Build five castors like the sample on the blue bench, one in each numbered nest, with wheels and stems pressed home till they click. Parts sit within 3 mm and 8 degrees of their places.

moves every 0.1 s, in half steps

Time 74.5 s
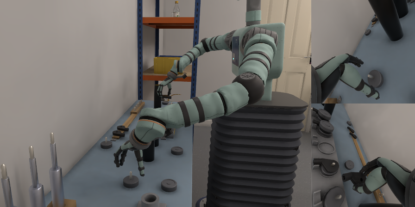C514 R519580623499600500410499456032t512515604i518559605m503561606e589504678 L487596428500600500579500439081t513508604i518414605m503413605e572530427

R545500520t502521495
R523500509
R508498503
R502498502500500498500t502519496i500488497m501493498
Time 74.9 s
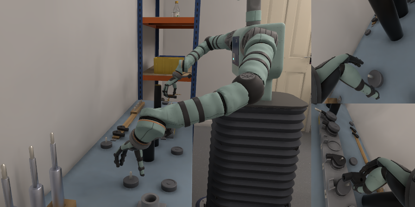C514 R525580625500600500410500455032t513515604i518559605m503561606e594502680 L487596428500600500579500439081t513508604i518414605m503413605e571530427

Rt502518496
Ri499489497
hold
hold
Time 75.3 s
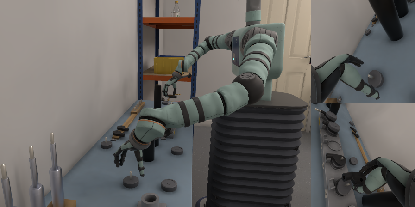C514 R525580625500600500410500455032t513515604i518559605m503561606e594502680 L487596428500600500579500439081t513508604i518414605m503413605e572530427

hold
Rt501519496i500488497
R502498500
hold
R502498500
hold
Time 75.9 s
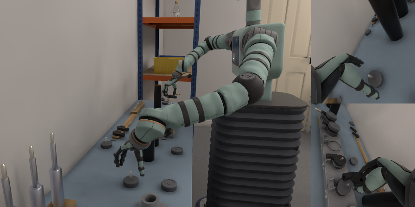C514 R525580625500600500410500455032t513515604i519559605m503561606e593502680 L487596428500600500579500439081t513508604i518414605m503413605e572530427

hold
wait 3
R512518498
R520536495
R516532498
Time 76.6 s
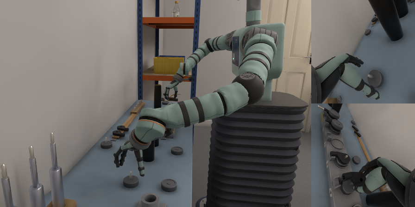C514 R527586624500600500411500455032t513515604i519559605m503561606e594505680 L487596428500600500579500439081t513508604i518414605m503413605e572530427

R506522499
R502520500
R502522502
R502528502
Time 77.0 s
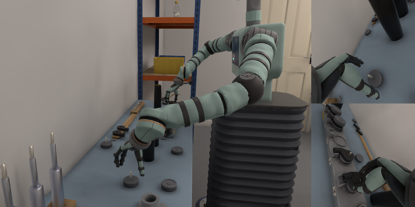C514 R527591625500600500411500455032t513515604i519559605m503561606e594509679 L487596428500600500579500439081t513508604i518414605m503413605e572530427

R502532502
R504520499
R502504500
hold
Rt502520496i498487497
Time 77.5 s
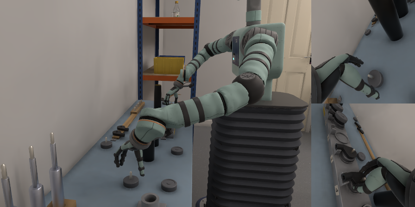C514 R528595624500600500410500455032t513515604i518559605m503561605e594513679 L487596428500600500579500439081t513508604i518414605m503413605e571530427

Rt501516497i499490497m500494498 L502500502t500495501i500504501m500504501
Rt500505499i500497499m500498499 L505510503t500489500i500509500m500510500
R502500502t500499500i501501500m500501500 L505522505t500486500i500512500m500513500
Rt500499500i500501500m500502500 L505532503t500489500i500510500m500512500
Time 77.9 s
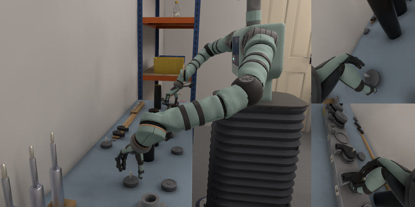C514 R528595624500600500410500455035t513513604i519560605m503562605e594513679 L487600428500600500579500439059t513496604i518425605m503424605e571532428

R502496502t500499500i500502500m500502500 L505538503t500489500i500511500m500512500
R502488500t500498500i500502500m500503500e494488501 L503530504t500495500i500502500m500501500
R502480502t500495500i500507500m500506500 L502516502t501483498i500510499m500504499
R502466516500502500500t500491500i500512500m500510500 L502506500t500501500i500502500m500501500
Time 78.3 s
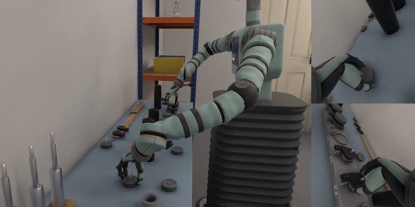C514 R528592625500600500410500456044t513509605i518565605m503567605e593510679 L487606429500600500579500439045t513488604i518431605m503430605e570536431

R502454532500508500500t500487500i500516500m500514500 Lt500498500
R510456559500514500500t500484500i499517500m500516500 Lt500482497i500512498m500506499
R520466584500518500500i499511500m500514500 Lt502466491i499521496m500511498
R532480598500522500500i499507499 L502490502t503461486i499525494m501513497
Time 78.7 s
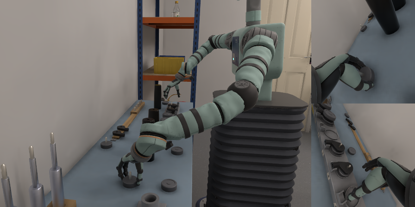C514 R530584640500600500406500466079t513493604i518584605m503585606e601500682 L487606429500600500579500439042t513486604i518433605m503431605e570536431

R533492608500524500500 L503476506500502500500t503465489i499522495
R510496614500526500500i500502500 L506450513500504500500t503468490m501514498
R484500613500526500500 L507428523500504500500t502474493i499518497m501511499
R458506605500524500500 L509412533500506500500t501480496i499513498m501509499
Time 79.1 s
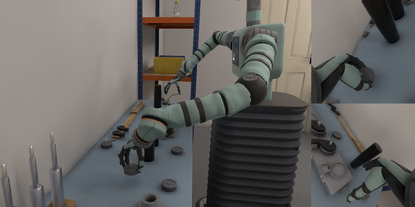C514 R530584665500600499401500485080t513492604i518587605m503587605e607493683 L488594433500600500578500437042t513486605i518433605m503431605e573531426

R443514597502522500500 L510400541500508500500t501486498i499510499m501507499
R451530584502516502500e446520491 L513390547502510500500t501490498i499507499m500505499e514428468
R467544567502508502500 L513386551502510500500t501492499i499505499
R482542547502504500500 L519398560502510498500t500493499i499504499m500504499
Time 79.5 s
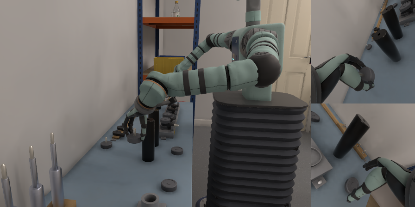C514 R520592681500600499400500495080t513492604i518587605m503587605e597497681 L490571443500600499573500432044t513488605i518433605m503431605e577516419

R494534529 L520414572502510498500t500488498i499507499m501505499
R500518514 L524442587502510500500t501481497i499511499m501507499
R503506504 L527468603502510500500t502474494i499515498m501509498
L528484609502510500500t502474494i499516498m501510498
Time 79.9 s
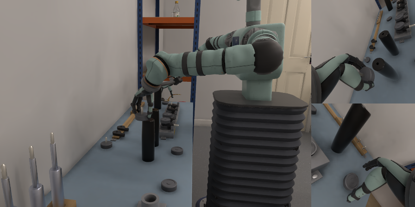C514 R520596684500600500400500496080t513492604i518587605m503587605e597503681 L496561464500600499568499427042t513487604i518433605m503431605e577507418

L528492611502510500500t501475494i499515497
L528496615502510500500t501477495i500514498m501509498
L529496619502510500500t501479496i500512498
L531496623502510500500t501482497i499510499m500508499
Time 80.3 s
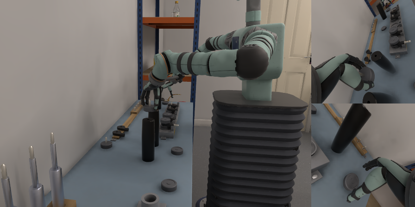C514 R520596684500600500400500496080t513492604i518587605m503587605e597503681 L501561490500600499563499422042t513487605i518434605m503431605e570511421

L531496623502510500500t501484497i499509499m500506499
L531496621502510500500t501486498i499508499
L531496619502510500500t501487498i499507499
L530496615502510502500
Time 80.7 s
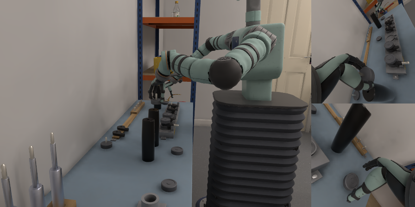C514 R520596684500600500400500496080t513492604i518587605m503587605e597503681 L508561517500600500557500418043t513487605i518433605m503431605e556520431

L530496611502510502500t501485498i499508499e444546573
L530496613500508500500t501483497i499510499m501507499
L531498617500508500500t501482497
R502496498 L531498619502510500500
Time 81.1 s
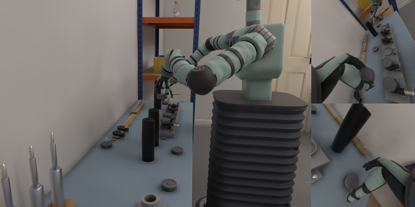C514 R520596684500600500400500496080t513492604i518587605m503587605e597503681 L514561543500600499551499414043t514487605i518433606m503431605e543528449

L531500617502510500500
L528516609502510500500
L526534597502510502500e489540592
L521556580502510502500t500484497e507548578
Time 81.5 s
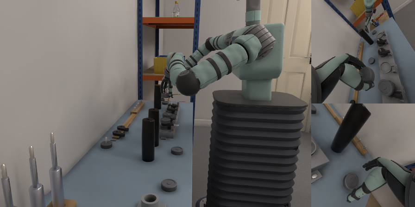C514 R520596684500600500400500496080t513492604i518587605m503587605e597503681 L519567567500600499545499410043t514487605i518433606m503431605e535535471

L520574568502508500500
L516582558502508502500
L515580552502508502500
L511560537
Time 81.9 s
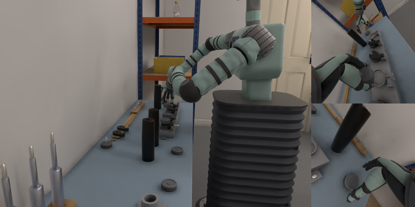C514 R520596684500600500400500496080t513492604i518587605m503587605e597503681 L523584581500600500539500408043t513487605i518433606m503431605e540544485

L507540521500504500500
L503518508
hold
hold
